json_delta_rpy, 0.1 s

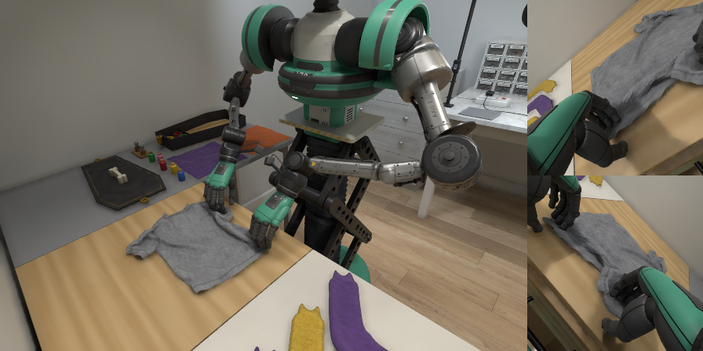R 325 -126 776, 3 6 -100, 95 32 5, 36, tips 15 21 125, 21 72 126, 4 73 126, -12 73 122, -27 75 109. L 343 67 775, 3 -6 -100, -100 5 -4, 31, tips 15 -24 124, 21 -70 125, 3 -70 125, -12 -70 121, -28 -73 109. Base. Camera 770 536 1330, -59 -64 -50, -72 70 -5

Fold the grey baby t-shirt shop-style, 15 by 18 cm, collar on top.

{"right": {"position": {"x": 1.0, "y": 0.0, "z": 0.1}, "grip": 0.25, "thumb": {"thumb_x": 0.0, "thumb_y": 6.0, "thumb_z": -0.8}, "index": {"index_x": 0.0, "index_y": -3.1, "index_z": -0.4}, "middle": {"middle_x": 0.0, "middle_y": -1.5, "middle_z": -0.3}, "ring": {"ring_x": 0.0, "ring_y": -1.9, "ring_z": 0.0}, "little": {"little_x": 0.0, "little_y": -1.5, "little_z": 0.0}}, "left": {"position": {"x": 0.8, "y": -0.1, "z": -0.2}, "grip": 0.24, "thumb": {"thumb_x": 0.5, "thumb_y": -5.5, "thumb_z": -0.5}, "index": {"index_x": 0.0, "index_y": 2.5, "index_z": -0.5}, "middle": {"middle_x": 0.8, "middle_y": 2.0, "middle_z": -0.3}, "ring": {"ring_x": 0.0, "ring_y": 1.0, "ring_z": 0.0}, "little": {"little_x": 0.0, "little_y": 1.0, "little_z": 0.0}}}
